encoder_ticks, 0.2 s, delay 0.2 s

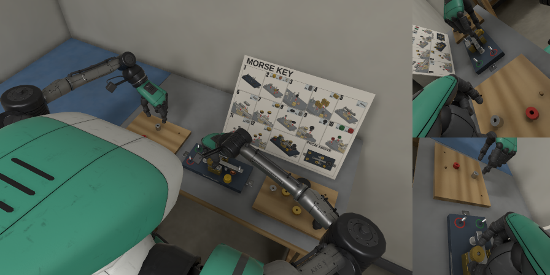R joints 78 39 -84 110 64 -55 20, 460 9 75, 0 0 -100, 60 80 0, 15, tips 15 27 125, 15 69 125, 7 44 70, -10 41 63, -21 40 57. L joints 88 51 -90 67 125 -76 -83, 541 268 78, 0 0 -100, 3 100 0, 32, tips 15 -15 124, 15 -79 126, 6 -44 74, -10 -40 66, -21 -39 59. Torso joints 281. Base. Camera -45 -220 849, 58 28 -77, 44 -90 1
2940,2492,1096,3298,2781,1418,2279,15,15,27,125,15,69,125,7,44,70,-10,41,63,-21,40,57,3044,2632,1024,2808,3471,1182,1102,32,15,-15,124,15,-79,126,6,-44,74,-10,-40,66,-21,-39,59,281,0,0,2048

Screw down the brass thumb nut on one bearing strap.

2940,2492,1096,3298,2780,1418,2279,6,-3,34,124,32,63,124,7,44,69,-10,41,63,-21,40,57,3044,2632,1024,2808,3471,1182,1102,32,15,-14,124,15,-80,125,6,-44,74,-10,-40,66,-21,-39,59,281,0,0,2048
